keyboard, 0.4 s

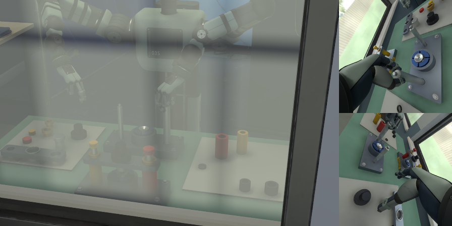R -342 671 1616, 0 100 0, 65 0 -76, 81, tips 13 -11 103, 20 89 104, 5 90 105, -8 34 55. L -18 681 1536, -1 100 -2, 80 2 60, 18, tips 12 -22 104, 20 -51 105, 6 -53 106, -9 -36 47. Base. Camera 844, 0 42 91, 100 1 0

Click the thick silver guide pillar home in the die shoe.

L> d1 f6 x15 thumb 2 -1 0
